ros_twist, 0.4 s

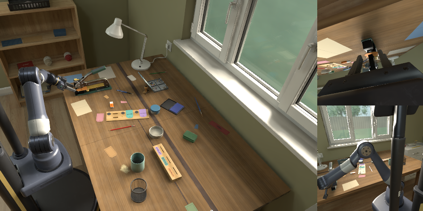R 411 416 814, 72 -16 -68, 20 98 -2, 48. Base. Camera -12 -1048 1929, 49 57 -66, 79 -61 5

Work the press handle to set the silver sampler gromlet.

twist: {linear: {x: -0.033, y: 0.005, z: 0.200}, angular: {x: 0.05, y: 0.18, z: -0.01}}
gripper: {position: 0.000}
cmd_vel: {linear: {x: 0.000, y: 0.000}, angular: {z: 0.000}}
